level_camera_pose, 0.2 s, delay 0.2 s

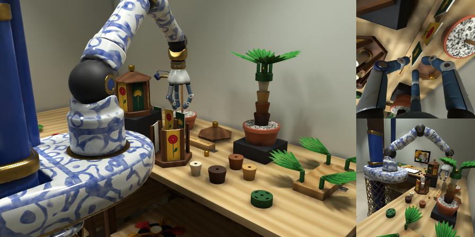R -2 338 1314, 1 100 0, 73 -1 68, 29, tips 0 -23 147, 20 11 147, -20 11 147. Base. Camera 1247, -1 29 96, 100 2 0
R500585579501600500573499568029t500500500i500500500m500500500 B500500500

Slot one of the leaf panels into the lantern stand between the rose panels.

R500590579501600500573499568019t500505500i496497500m505497500
